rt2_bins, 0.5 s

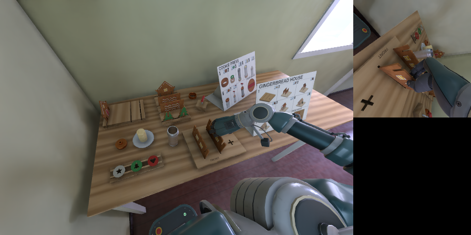R 329 -365 102, 40 -12 -91, 18 98 -5, 1, tips 15 38 125, 22 53 124, 4 54 124, -10 40 66, -21 39 59. Base. Head -26 49. Camera 120 -40 600, 59 -29 -75, -44 -90 0

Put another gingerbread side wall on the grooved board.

0 125 128 124 129 131 128 255 128 128 128 128 128 128 128 128 128 128 128 128 128 128 128 128 128 128 128 128
